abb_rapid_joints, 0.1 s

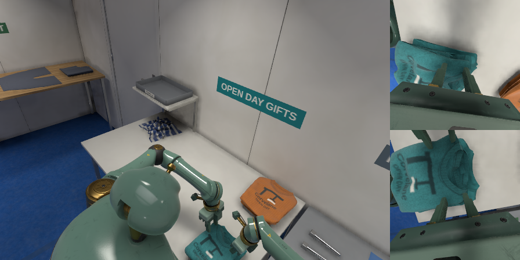R joints 98 33 -104 108 -111 71 -39, 448 -65 99, 0 27 -96, 100 6 2, 37. L joints 89 30 -94 109 107 -91 22, 437 66 94, 2 -14 -99, 100 8 1, 38. Torso joints 303. Base. Camera -32 -299 997, 55 61 -56, 76 -64 5
T_ROB_R: MoveAbsJ [97.9,32.6,-104.4,108.0,-110.7,71.4,-39.1], vmax, fine, tool0;
T_ROB_R: g_MoveTo 37.3;
T_ROB_L: MoveAbsJ [89.5,29.8,-94.3,108.9,106.9,-90.9,21.6], vmax, fine, tool0;
T_ROB_L: g_MoveTo 38.3;
Set_torso [302.5];
Set_base [0.0,0.0,0.0];

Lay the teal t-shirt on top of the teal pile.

T_ROB_R: MoveAbsJ [95.3,32.3,-105.8,107.8,-113.6,69.2,-37.2], vmax, fine, tool0;
T_ROB_R: g_MoveTo 38.2;
T_ROB_L: MoveAbsJ [87.4,29.6,-94.7,108.0,104.5,-89.7,20.4], vmax, fine, tool0;
T_ROB_L: g_MoveTo 32.9;
Set_base [0.0,-0.1,0.0];
